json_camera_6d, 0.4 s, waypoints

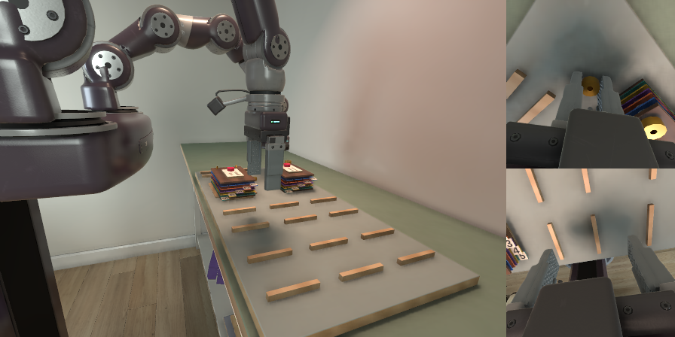R 18 14 461, -2 96 27, 33 26 -91, 86. L 73 1 861, -3 97 26, 81 18 -56, 22. Base. Camera 261, 3 -96 -26
{"right": {"position": [0.018, 0.014, 0.461], "rotation": [0.942, -0.072, 0.328, 0.335, 0.258, -0.906], "gripper": 0.086}, "left": {"position": [0.073, 0.001, 0.861], "rotation": [0.586, -0.191, 0.787, 0.810, 0.178, -0.559], "gripper": 0.022}, "base": [0.000, 0.000, 0.000]}

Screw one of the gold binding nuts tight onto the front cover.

{"right": {"position": [0.018, 0.014, 0.461], "rotation": [0.942, -0.072, 0.328, 0.335, 0.259, -0.906], "gripper": 0.086}, "left": {"position": [0.068, -0.064, 0.838], "rotation": [0.565, -0.198, 0.801, 0.825, 0.171, -0.539], "gripper": 0.000}, "base": [0.000, 0.000, 0.000]}
